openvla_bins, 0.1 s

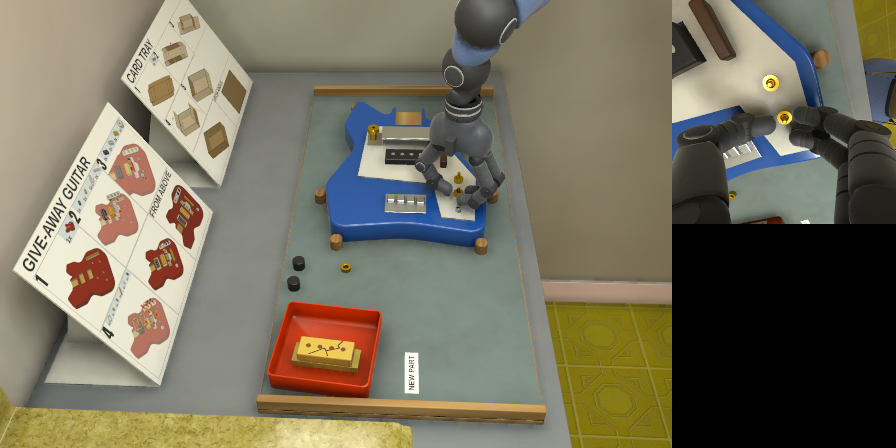R 219 -51 1313, 5 74 67, 85 32 -42, 17, tips 0 -21 159, 15 20 161, -15 17 159. Base. Camera 911, -5 -74 -67

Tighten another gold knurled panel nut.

129 128 128 127 102 103 28 128 128 128 128 128 128 128 128 128 128 128 128
